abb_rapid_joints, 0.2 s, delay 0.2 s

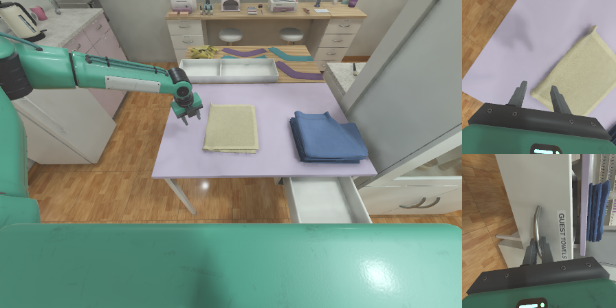R joints -9 74 -89 109 -79 -74 54, 191 -438 733, 88 0 -48, 48 1 88, 10. L joints 102 31 -122 94 88 -58 -87, 657 170 969, 20 1 -98, 49 -87 9, 50. Torso joints 711. Base. Head 0 56. Camera 126 -2 1490, 55 0 -83, 0 -100 0
T_ROB_R: MoveAbsJ [-9.0,74.4,-89.4,108.7,-78.8,-73.5,53.7], vmax, fine, tool0;
T_ROB_R: g_MoveTo 9.7;
T_ROB_L: MoveAbsJ [102.2,31.0,-122.3,94.0,87.7,-58.2,-86.6], vmax, fine, tool0;
T_ROB_L: g_MoveTo 50.1;
Set_torso [711.5];
Set_base [0.0,0.0,0.0];
Set_head [0.0,56.2];

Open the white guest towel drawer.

T_ROB_R: MoveAbsJ [-10.5,74.3,-90.1,108.6,-79.8,-75.1,54.0], vmax, fine, tool0;
T_ROB_R: g_MoveTo 0.5;
T_ROB_L: MoveAbsJ [102.3,31.1,-122.3,94.1,87.7,-58.2,-86.5], vmax, fine, tool0;
Set_base [-0.1,0.0,0.0];
